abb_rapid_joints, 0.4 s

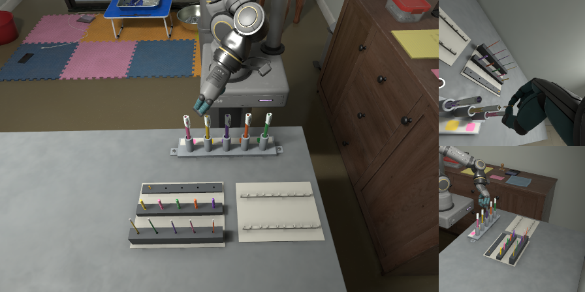R joints -64 -25 -49 137 -75 64 76, 384 -75 156, -9 -36 -93, 87 -47 10, 0, tips 15 31 90, 16 45 92, 6 36 60. Torso joints 526. Base. Camera 839 -30 602, -62 -1 -79, 0 100 -2
MoveAbsJ [-63.6,-25.4,-48.9,137.4,-74.9,64.1,76.3], vmax, fine, tool0;
g_MoveTo 0.0;
Set_thumb [14.7,31.0,90.5];
Set_index [15.7,45.2,91.9];
Set_middle [5.7,36.4,60.4];
Set_torso [526.4];
Set_base [0.0,0.0,0.0];

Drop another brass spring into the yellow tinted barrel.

MoveAbsJ [-63.4,-25.4,-49.0,138.0,-75.3,63.3,77.4], vmax, fine, tool0;
g_MoveTo 0.1;
Set_thumb [14.9,31.1,89.7];
Set_index [15.9,44.4,91.5];
Set_middle [5.6,36.4,60.3];
